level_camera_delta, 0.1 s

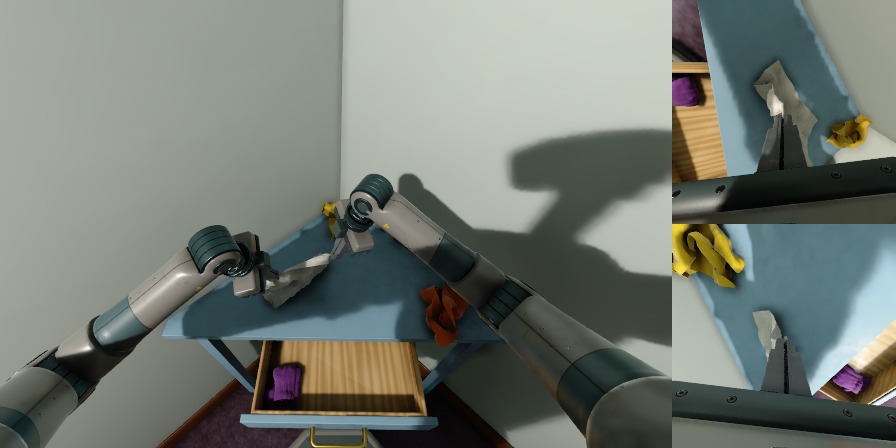R 4 643 456, -26 95 14, 31 22 -93, 2. L -161 643 387, 19 92 36, -21 -32 92, 2. Base. Head 0 49. Camera 1597, 0 75 66, 100 0 0

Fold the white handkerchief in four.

R534467497505512504502 L527466520502509500498 B500500500
